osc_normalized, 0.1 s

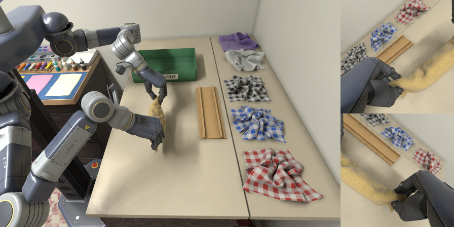R 486 -193 94, -2 12 -99, 98 17 0, 0, tips 17 47 121, 23 58 127, 4 53 124, -12 48 122, -27 50 110. L 486 0 95, -2 -12 -99, -98 18 0, 0, tips 17 -49 121, 24 -61 127, 3 -48 123, -12 -47 122, -28 -50 109. Base. Camera 602 -637 641, -7 71 -70, 100 4 -7

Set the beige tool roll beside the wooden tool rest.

[0.001, 0.034, 0.000, 0.000, 0.000, 0.000, 1.00, 0.000, 0.000, 0.000, 0.000, 0.000, 0.000, 0.000, 0.000, 0.000, 0.000, 0.000, 0.000, 0.000, 0.000, 0.000, 0.002, 0.035, 0.001, 0.000, 0.000, 0.000, 1.00, 0.000, 0.000, 0.000, 0.000, 0.000, 0.000, 0.000, 0.000, 0.000, 0.000, 0.000, 0.000, 0.000, 0.000, 0.000, 0.000, 0.000, 0.000]
